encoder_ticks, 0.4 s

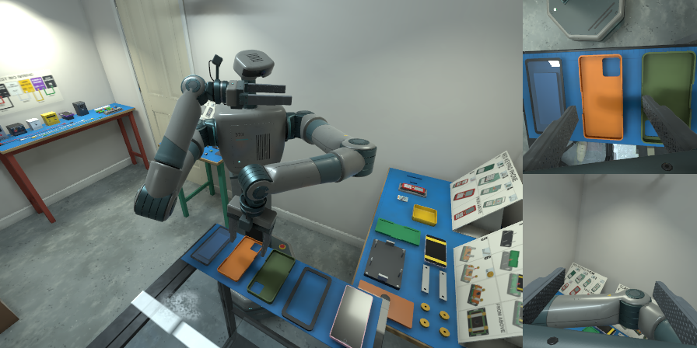R joints 84 14 -22 135 -98 72 36, 371 68 482, 12 99 -7, 99 -12 4, 128. L joints 98 8 -88 84 -74 90 -137, 572 -84 89, -13 -10 -99, 55 82 -16, 94. Torso joints 747. Base. Camera 1091 -116 688, -83 12 -55, 16 99 -2
3002,2209,1800,3582,927,2870,2457,128,3166,2134,1049,3007,1210,3071,494,94,747,0,0,2048

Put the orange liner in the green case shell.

3002,2209,1800,3581,927,2870,2456,128,3188,2072,1011,3027,1140,3072,498,94,747,0,0,2048
